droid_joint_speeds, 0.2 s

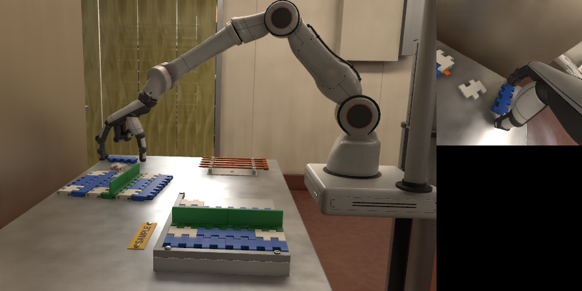R joints 9 34 87 -4 25 -11, 792 -86 21, 0 0 -100, 99 -11 0, 114, tips 21 -1 177, 34 134 178, 9 134 178, -14 57 94, -30 55 84. Torso joints 452. Base. Camera 420 1213 315, 4 -98 -19, -100 -5 2

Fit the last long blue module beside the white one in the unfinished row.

[0.00, 0.00, 0.00, 0.00, 0.00, 0.00, 0.29, 0.000, 0.046, 0.000, 0.000, -0.044, 0.000, 0.001, -0.046, -0.003, 0.000, 0.000, 0.000, 0.000, 0.000, 0.000, 0.000, 0.000, 0.000, 0.00]
